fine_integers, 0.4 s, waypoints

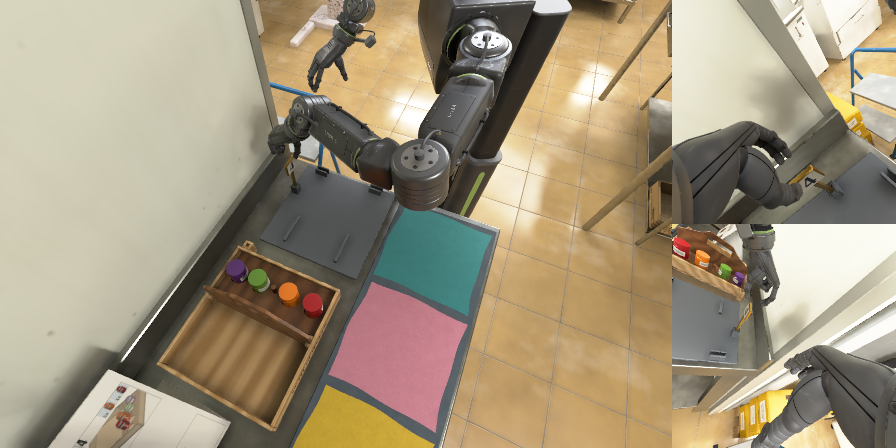R 378 -29 222, 0 0 -100, 92 39 0, 81, tips 13 -10 103, 18 89 104, 3 90 105, -11 90 102, -24 88 86. L 500 191 180, 0 0 -100, -88 47 0, 31, tips 12 -17 104, 20 -61 105, 5 -61 105, -8 -34 55, -18 -33 50. Base. Camera 381 839 857, 0 -53 -85, -100 5 -3
37826,-2909,22250,17332,26169,-24,8060,1254,-1036,10329,1775,8900,10427,331,8963,10528,-1054,8991,10217,-2367,8785,8576,50031,19063,18018,-16139,26925,31,3126,1215,-1734,10408,1987,-6128,10527,532,-6113,10511,-823,-3399,5543,-1798,-3276,4980,0,0,0

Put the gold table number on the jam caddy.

37817,-2909,22254,17332,26168,-25,8060,1252,-1034,10330,1776,8898,10428,330,8961,10529,-1056,8989,10218,-2367,8783,8577,50189,18923,15516,-16144,26921,29,2127,1356,-2667,10282,1937,-5597,10442,530,-5591,10427,-825,-3403,5494,-1789,-3276,4882,-2,0,2
